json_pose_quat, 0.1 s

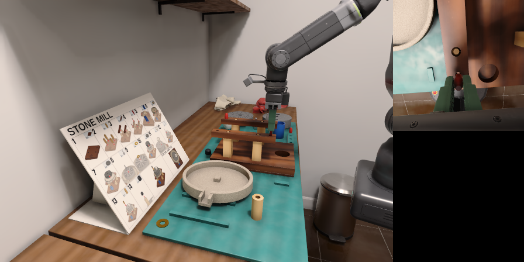R 434 67 975, 0 0 -100, 25 -97 0, 13. Camera 206 862 1258, 52 -78 -35, -84 -55 -2
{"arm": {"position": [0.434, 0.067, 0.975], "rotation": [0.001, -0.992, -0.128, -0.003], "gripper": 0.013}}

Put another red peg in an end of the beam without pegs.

{"arm": {"position": [0.435, 0.067, 0.968], "gripper": 0.000}}
